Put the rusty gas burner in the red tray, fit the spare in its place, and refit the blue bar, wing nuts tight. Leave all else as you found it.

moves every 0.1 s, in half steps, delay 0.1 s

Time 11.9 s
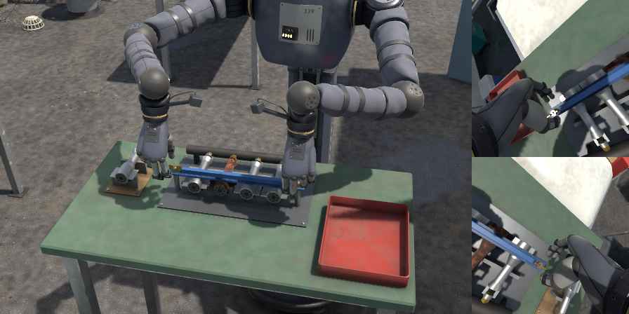C536 R453701530510591541479542412039t515520624i524573625m506574625r490540566l478539560e431652609 L530702512510591541521458588039t515480624i523426625m506426625r490460566l479461560e601670548

R500522500488498504500 L498516498490500503500
R500522502488498504500 L498516500488500504500
R500512502490500501500 L498512500490500503500
R498506498492500501500 L500506498492500501500
R497502494492500501500 L499500494494500501500
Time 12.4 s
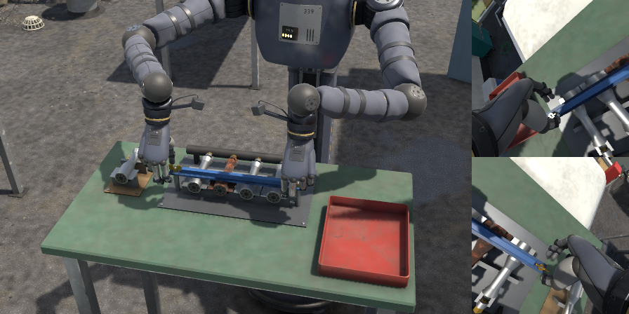C536 R453706530508594533478534409039t515520624i524573625m506574625r490540566l478539560e429654613 L529705511508594534522466591039t515480624i523426625m506426625r490460566l479461560e603672549

R497498492492500503500 L497498490492500503500
R497496492490500503500 L497496490488500504500
R499496490488500502500 L499496492488500502500
R497496490488500502500t500502500 L499496490488500502500t500496500
R497496490490500501500 L499496490490500503500t500494500
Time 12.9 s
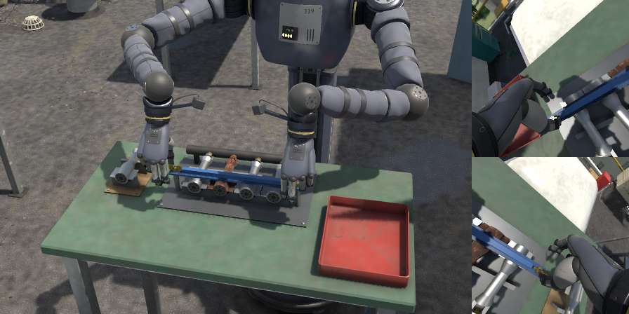C536 R452705528506596526478527406042t515517624i524573625m506574625r490540566l478539560e428655614 L529705509506596526523473594044t515485625i523426625m506426625r490460566l479461560e604673549

R497496490490500503500t500506499e495494505 L498498488490500503500
R498496488492500503500 L500498488492500501500t501490499
R498496488494500501500t500510499 L500498488494500501500t501488499
R498498486t500512499 L500498486t501485498
R500498486t500514499 L502500484t500483498
